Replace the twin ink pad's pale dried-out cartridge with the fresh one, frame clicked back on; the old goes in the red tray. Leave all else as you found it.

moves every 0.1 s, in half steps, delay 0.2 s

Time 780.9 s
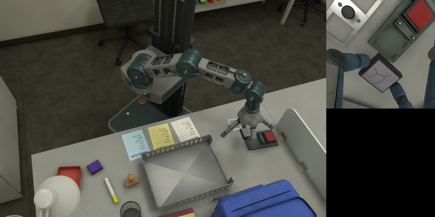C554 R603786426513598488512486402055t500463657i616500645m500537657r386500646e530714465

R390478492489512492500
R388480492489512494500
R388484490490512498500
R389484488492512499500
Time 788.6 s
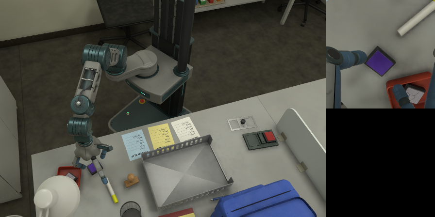C554 R432793389503600496417500445070t500456657i624500638m500544658r376500638e439706460

R500518500
R500538502
R500552502
R498552500
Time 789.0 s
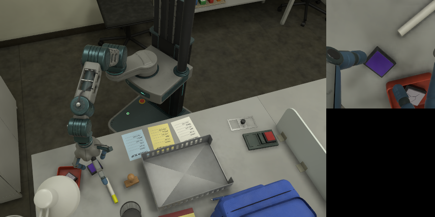C554 R431795389503600496417500444070t500456657i624500638m500544658r376500638e439707460

R500542500
R500530500
R500516500
hold
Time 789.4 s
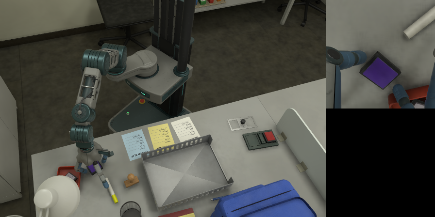C554 R431805389503600496417500444070t500456657i624500638m500544658r376500638e439710457

hold
hold
Rt500511500m500489500
Rt500503499m500496499r501500501
Rt500502500m500497500r500500499
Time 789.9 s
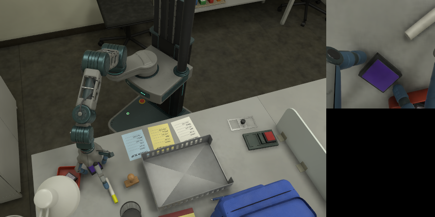C554 R431806389503600496417500444069t500456657i624500638m500544658r376500638e439711457

Rt500505500m500495500
Rt500504500m500496500r499500499
Rt500505500m500495500
Rt500502499i499500501m500495498r501500501
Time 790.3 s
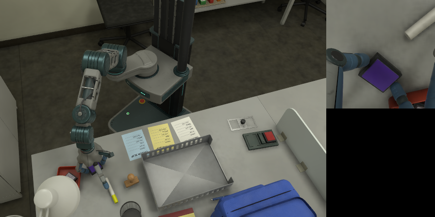C554 R431806389503600496417500444055t500463657i624500638m500538658r376500638e439711457

Ri497500502r504500504
R500494500i496500503m500496498r506500505
R500480500i496500504r506500505e498498510
R508458503496500501500i495500504m500497499r505500504
R520438511489498504500i494500505r505500504
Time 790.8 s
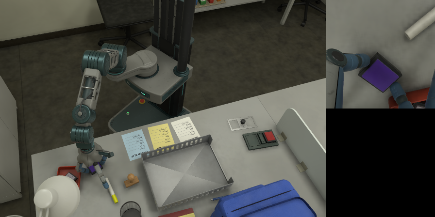C554 R431805389503600496417500444055t500463657i620500641m500537657r380500642e439711457

R541428521483492507500i496500503
R562430531480488509500
R579438537480486509500
R592448542481484507500
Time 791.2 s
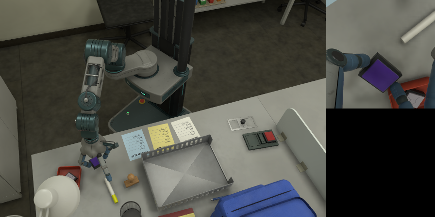C554 R437793392500599486419492442055t500463657i615500646m500537657r385500646e441704466

R598458543483482505500
R598466543485482504500
R601472541485482504500
R603476539488480502500i499500501
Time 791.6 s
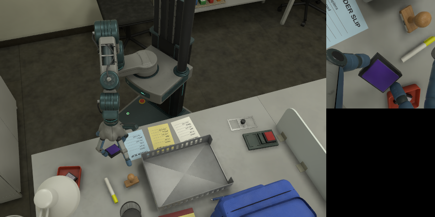C554 R456783400497596472427479435055t500463657i615500646m500537657r386500646e449693482

R605480538490480500500
R606482534492480499500
R606484534494480499500
R606488532494480497500i501500499
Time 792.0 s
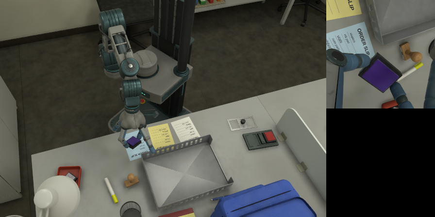C554 R478778408500593463437472428055t500463657i614500647m500537657r386500646e453688493

R609490530496480497500
R607492528496480497500
R609492526496480497500i499500500
R608494524498480498500e536508490
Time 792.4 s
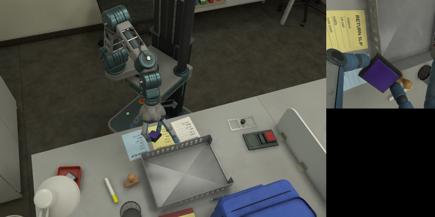C554 R500775415507592460447470421055t500463657i614500646m500537657r386500646e458687495

R610496522501480496500
R610500522501480496500
R610500518501480496500
R611502516502480498500
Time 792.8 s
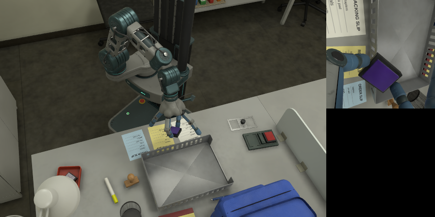C554 R523774420514591461458470414055t500463657i613500646m500537657r386500646e465688493

R611502516504480499500
R611506514504480499500
R609506512504480499500
R610508510504480499500
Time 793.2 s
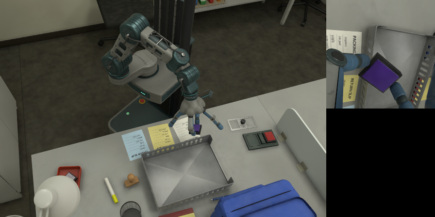C554 R547775424520592466471472408055t500463657i613500646m500537657r386500646e477691487

R612510508504480501500
R610512506506482501500
R611514504506482501500
R611516502508482501500
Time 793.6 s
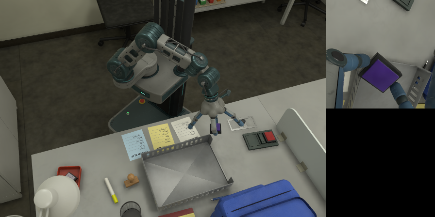C554 R570777426524593472485475404055t500463657i613500646m500537657r386500646e492696479

R611520502508480503500
R609526500507480505500
R608532500509482506500
R606538497511484508500
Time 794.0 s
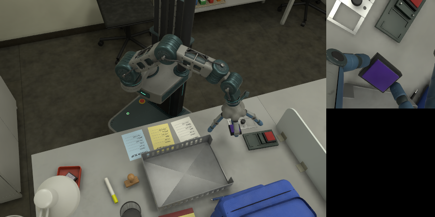C554 R593780427524595481498481402055t500463657i613500646m500537657r386500646e511704471

R596546496513484508500
R578558497513486508500
R551562496509492508500
R527554498505496505500
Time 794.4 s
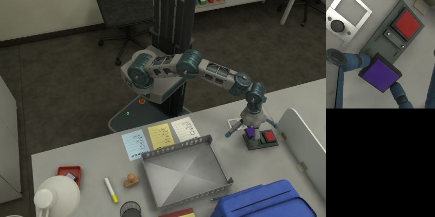C554 R614789427519598493511490401055t500463657i613500646m500537657r386500646e534716464

R508536499e515528492
R498516498
R498504500
hold
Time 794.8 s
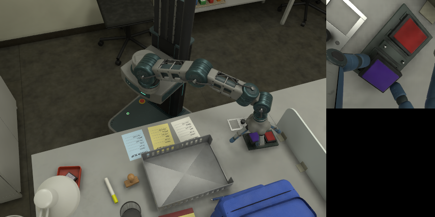C554 R619799427516599497514495401055t500463657i613500646m500537657r386500646e545725460

hold
R500504500
R500510502
R500514502500502500500
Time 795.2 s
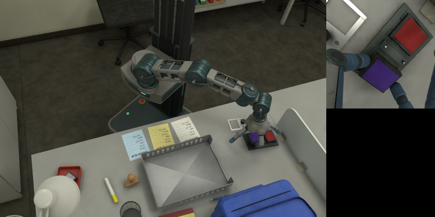C554 R619799427516599497514494401055t500463657i613500646m500537657r386500646e544726460

R500510500
R500506502
R499502504
R500502502506500501500
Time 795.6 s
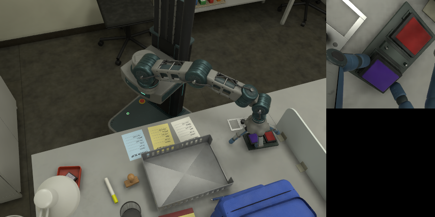C554 R619802427516599496513494401055t500463657i613500646m500537657r386500646e544727460

R498502498514498502500
R495504495
R492502497504500503500
R498502500498500512500
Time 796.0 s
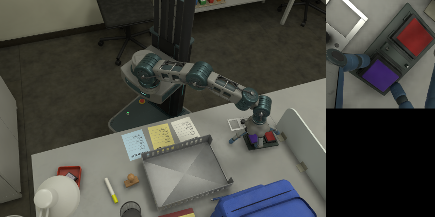C554 R619803427515599502514500401055t500463657i613500646m500537657r386500646e545728458

R504506501497500520500
R506508501497500516500
R500502500499500508500
hold
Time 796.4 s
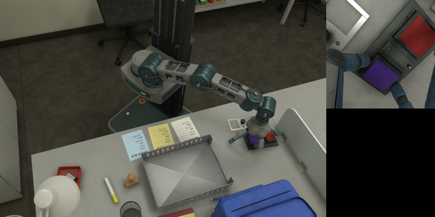C554 R619804427506600501514500401055t500463657i613500646m500537657r386500646e550730458

hold
hold
Rt500501500m500498500
Rt500501500m500500501
Rt500498500m500502500
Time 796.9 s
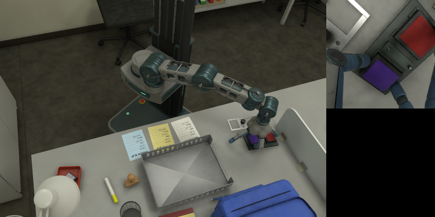C554 R619804427505600501514500401055t500463657i613500646m500537657r386500646e552731459

Rt500496500m500504500
hold
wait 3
R500490502
R500474502
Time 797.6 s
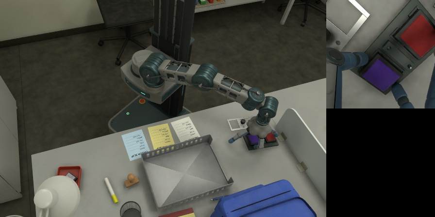C554 R619804427504600501514500401063t500459657i613500646m500541657r386500646e552731459

R500456500i504500497r496500497
R500446500t500499500i507500495r493500495
R500448500i508500494r492500494
R500458500r494500495
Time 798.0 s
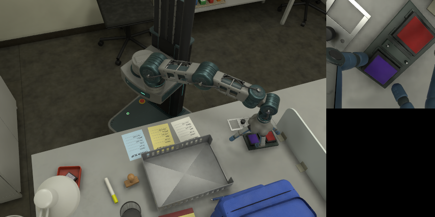C554 R619797427505600501514500401063t500459657i615500645m500541657r384500645e552729460

R500474500i504500496
R500488500i503500497r498500498
hold
Ri501500500r499500499
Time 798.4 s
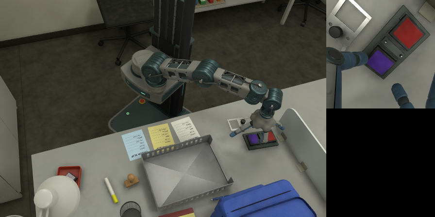C554 R619790427505600501514500401064t500458657i622500639m500541657r377500639e552725460

Rr499500499
Rt500499500m500501500
Rt500492502i496500504m500508502r504500503
Rt500479504i486500510m500525504r513500510
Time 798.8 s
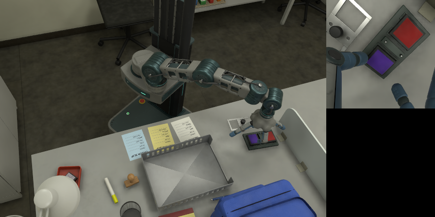C554 R619790427505600501514500401064t500458657i624500638m500541657r376500639e552725460

Rt500462502i477500515m500540502r523500515
Rt500463499i475500515m500541499r525500515
Rt500475497m500529496
Rt500486497i490500505m500515496r510500505
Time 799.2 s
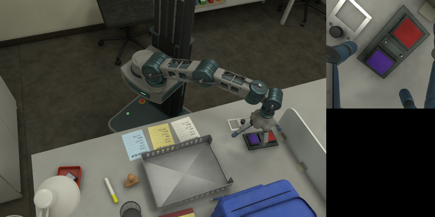C554 R619790427505600501514500401125t500427661i607500650m500572662r393500650e552725460

hold
hold
R499494506496504497500t500505500i493500500m500495500r507500500e487506506
R498490514493508493500t500511500i488500500m500488500r512500500e471504513
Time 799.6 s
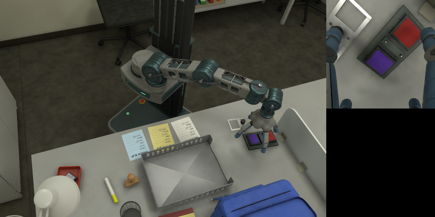C554 R619790427505600501514500401160t500407658i594500657m500593658r406500657e552725460

R492488525489512490500t500511500i489500500m500488500r511500500
R490490533486516489500t500510499i489500499m500489499r511500499
R491492541486520489500t500510500i489500500m500489500r511500500
R489494545487524490500t500511500i489500500m500488500r511500500
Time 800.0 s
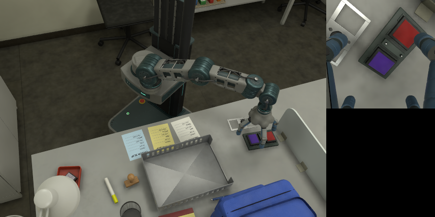C554 R618788430510599495507494400143t500419658i582500658m500581658r418500658e547725463

R488496547489526492500t500511500i488500500m500488500r512500500
R490498551489526492500t500511500i489500500m500488500r511500500
R489502553489524492500t500511500i489500500m500488500r511500500
R487504553491526492500t500511500i488500500m500488500r512500500
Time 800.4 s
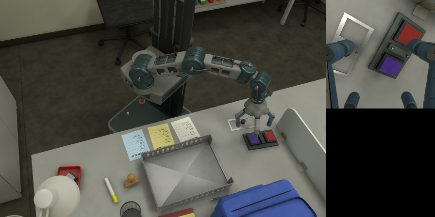C554 R616787439515598484489485402115t500433658i568500658m500567658r432500658e540719472

R488506551491526492500t500511500i488500500m500488500r512500500
R490510551491526494500t500512500i488500500m500488500r512500500
R490514547490524496500t500512500i488500500m500488500r512500500
R491516539490520498500t500513500i488500500m500488500r512500500e506510537
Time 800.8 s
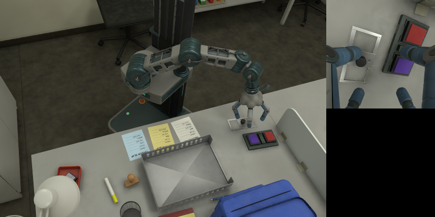C554 R614788449517595474470480407087t500447658i554500658m500553658r445500658e535716481

R495518528490514500500t500513500i487500500m500487500r513500500
R497518518494508501500t500512500i487500500m500487500r513500500
R499514508t500506500i489500500m500494500r511500500
Rt500504500i494500500m500494500r506500500
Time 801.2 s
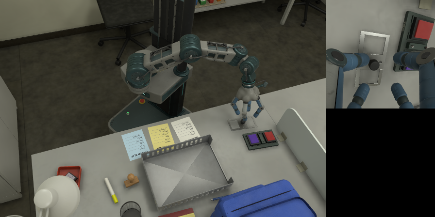C554 R612791456514593466458474413056t500464658i540500658m500538658r460500658e536717489

Rt500504499i497500499m500496499r503500499
Rt500504498i496500498m500494498r504500498
Rt500500499i499500500m500499500r501500500
R498510500t500503500i496500500m500497500r504500500
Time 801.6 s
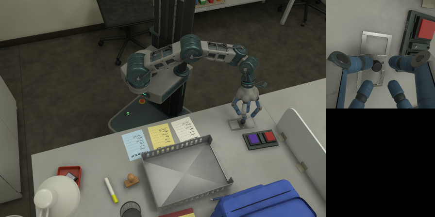C554 R612793457514593465457474413041t500470657i531500657m500531657r469500657e536718490

R494528497500502500500i497500501r503500501
R491540492t500500501i498500500m500498500r501500500
R493542491t500501500i496500499m500496499r504500499
R497536491i497500499m500498500r503500499
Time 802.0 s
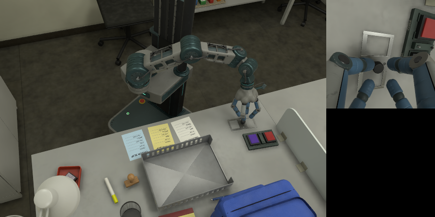C554 R611796456513593465457474414035t500473657i528500657m500528657r472500657e536719489

R502528490t500502499i497500499m500498499r504500499
R501518492t500500501i501500501m500502501r499500501
R501508496t500500501m500501501r499500501
R500502500
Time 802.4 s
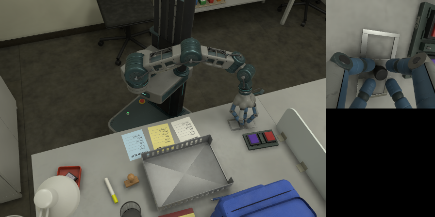C554 R611803454513593465457474414032t500474657i525500657m500525656r475500656e536722488

hold
hold
Rt500512500i488500500m500488500r512500500
Rt500505498i492500497m500493497r507500497
Rt500513494i481500491m500482491r518500491
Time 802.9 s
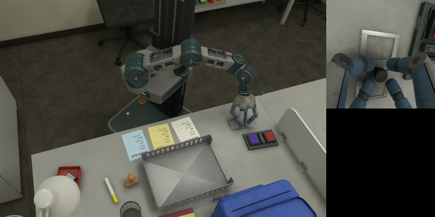C554 R611804454513593465457474414033t500474658i527500658m500527658r474500657e537723488

Rt500517490i475500485m500474484r526500484
Rt500516492i478500488m500477487r524500487
R500496500t500511495i484500492m500482492r519500491
R500488500
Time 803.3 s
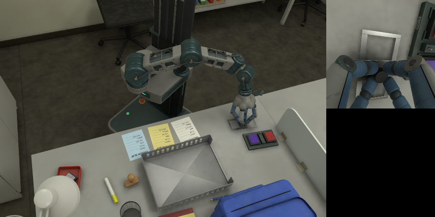C554 R611804454513593465457474414019t500482656i518500656m500519656r480500656e537723488

R500476500m500482491
R506458489500500498500r519500490
R519440473503498494500
R537440449505498493500t500513494i481500490m500479489r522500488
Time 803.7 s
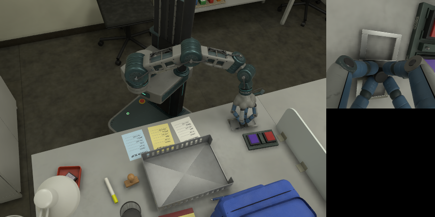C554 R611802454513593465457474414019t500481656i518500656m500519656r480500657e536722488

R553454428505498493500t500515492i478500487m499477486r525500485
R560478417504500499500t500517491i476500486m499474484r527500483
R560498417501500504500m499474484
R552512434499500506500t500516491m499474485
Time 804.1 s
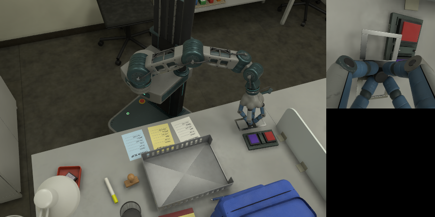C554 R618791445517593468457478413018t500482656i518500656m500519656r481500656e540720482

R536522455499502506500m499474485
R516522476499502506500
R506512491
hold
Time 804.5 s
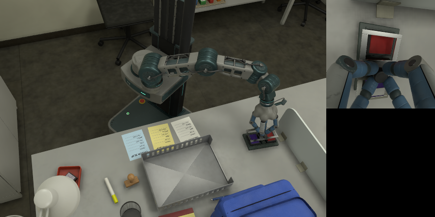C554 R629793431513594470457478412018t500482656i518500656m500519656r481500656e555725476

hold
hold
R502504500502500502500m499474484
R502508498506502503500
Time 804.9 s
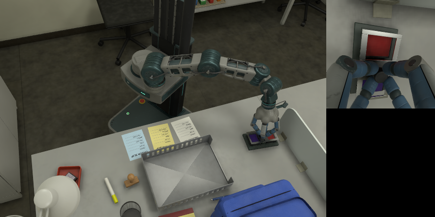C554 R629794429512594469457477413018t500482656i518500656m500519656r481500656e557727476

R502510498506502503500m499474484
R498508498m499474484
R500508500m499474484
R500510500m499474484
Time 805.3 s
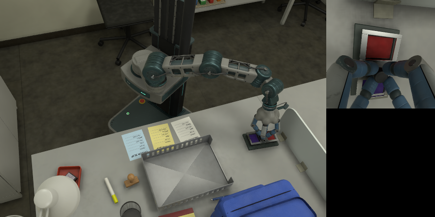C554 R630796429510595472457479412018t500482656i518500656m500519656r481500656e559728475

R500510502m498474484
R500508502i477499486m498474484r527499483
R500508502i477499486m498474484r527499483
Ri477499486m498474484r527499483
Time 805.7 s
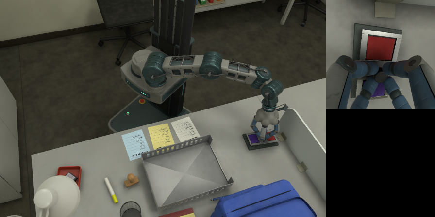C554 R630798429510595472457479413018t500482656i518500656m500519656r481500656e559729475

Rm498474484r527499483
Rm498474484r527499483
Rm498474484r527499483
R500502500m498474484r527499483
R500498500m498474484r527499483
R500496500i477499487m498474484r527499483
Ri477499487m498474484r527499483
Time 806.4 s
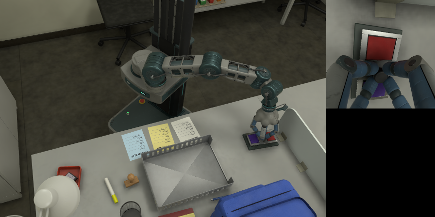C554 R630798429510595472457479412018t500482656i518500656m500519656r481500656e559729475

Ri477499487m498474484r527499483
R500496500500500500500i477499487m498474484r527499483
Ri477499487m498474484r528499483
Ri477499487m498474484r528499483
Rt500512494i482499491m498480489r521499488
Rt500504498i494500497m499493497r508500497
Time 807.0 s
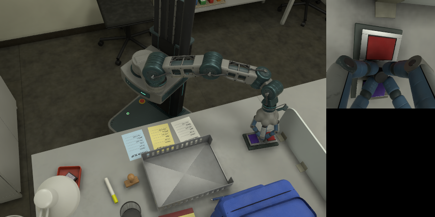C554 R630798429509596472457479412018t500482656i518500656m500519656r480500656e560729475

Rt500499500i501500500m500501500r499500500
Rt500497500i503500500m500503500r497500500
Rt500495500i505500500m500505500r496500500
Rt500493500i508500500m500507500r494500499
Rt500494501i507500501r495500500
Rm500504501
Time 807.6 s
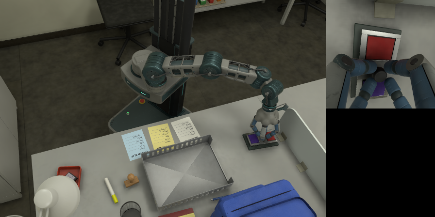C554 R630798429510595472457479412027t500477656i522500656m500523657r476500657e560729475

R498498502
R497478508
R493452515t500499500
R482426525501500496500
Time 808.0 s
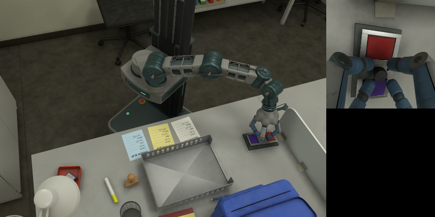C554 R629797429509596472457479412037t500472657i527500657m500528657r472500657e559728475

R466414531502498490500t500493500i507500500m500506500r493500500
R446412532501498482500t500482500i519500500m500518500r481500500e398458505
R436416534502496476500t500473501i529500501m500529500r471500501e369464505
R431422535502496474500t500467500i535500500m500535499r465500500
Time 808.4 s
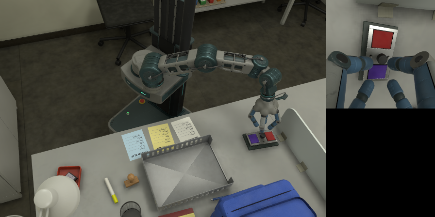C554 R625782435515595472457481412045t500467657i531500657m500532658r469500657e553720477

R435428536504496474500t500471500i530500500m500530500r470500500
R450446530503496480500
R466462519502498486500
R484482510
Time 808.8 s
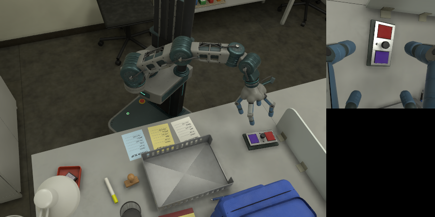C554 R612766442533591473456490411120t500429658i569500658m500569658r431500658e526712479

hold
R498500500502500500500
hold
R500500500
